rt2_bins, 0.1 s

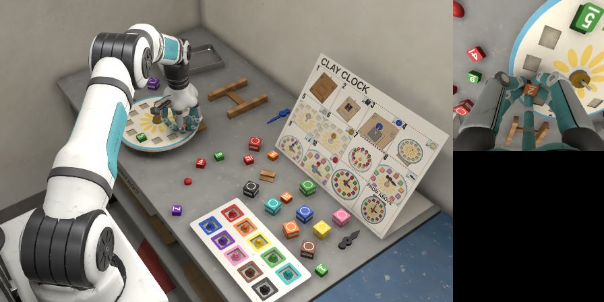R 537 500 840, 0 0 -100, 60 80 0, 25, tips 0 -19 146, 20 -7 146, 14 19 146, -11 16 147, -18 -6 146. Base. Camera 2 -549 1838, 40 61 -69, 82 -57 -3

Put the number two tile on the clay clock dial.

0 128 128 128 128 128 128 208 128 126 128 129 127 128 129 130 129 127 129 128 126 128 128 128 128 128
